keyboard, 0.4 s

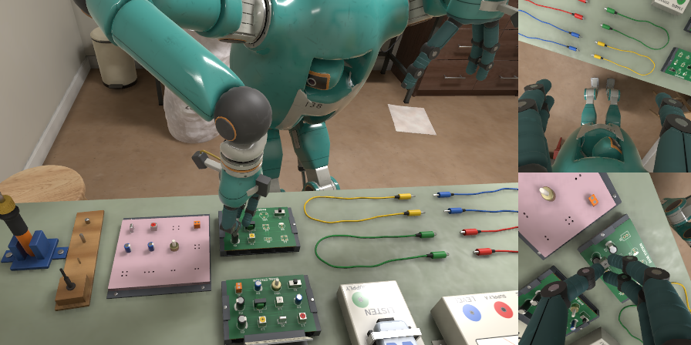R -4 476 392, 0 99 11, 41 -10 91, 0, tips 0 -9 145, 12 12 147, -12 5 145. L 326 250 536, 0 100 0, -93 0 -37, 126, tips 0 75 145, 12 -74 147, -12 -74 147. Camera 547, 4 68 74, 100 -7 0

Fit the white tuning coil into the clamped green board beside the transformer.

R> d48 f12 w22 i1 e1
